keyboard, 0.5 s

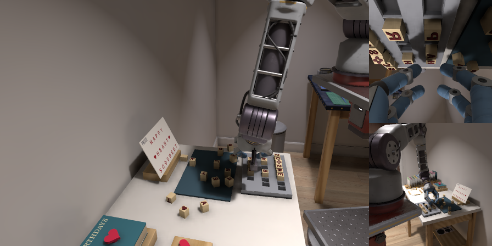R 191 421 723, 14 70 70, -98 1 19, 27, tips 18 -21 147, 18 22 146, -18 18 146, -18 -18 146. Base. Camera 491, -2 40 92, 100 6 0

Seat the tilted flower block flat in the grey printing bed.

> d77 r5 s27 i5 e2 x1 index 0 -2 0 middle 0 2 1 ring 0 -1 1
